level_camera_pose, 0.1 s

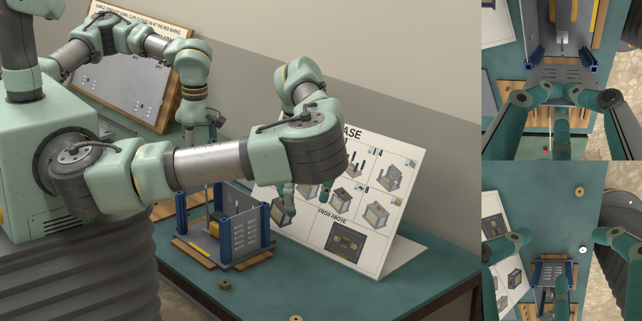R 94 662 1281, 0 100 1, -99 0 -15, 78, tips 0 -47 147, 41 23 147, -40 23 147. L -123 708 1604, -2 100 3, -33 2 -94, 0, tips 0 8 144, 5 -1 145, -7 -4 146. Base. Camera 909, -1 41 91, 100 3 0
R523665570500600501401500485078t500500500i500500500m500500500 L469677651498600503467502406000t500500500i500500500m500500500 B500500500

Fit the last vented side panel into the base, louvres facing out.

R523665570500600500401500485078i501501500m499501500 L469685651498600503467502406037t500475482i469516470m535521466
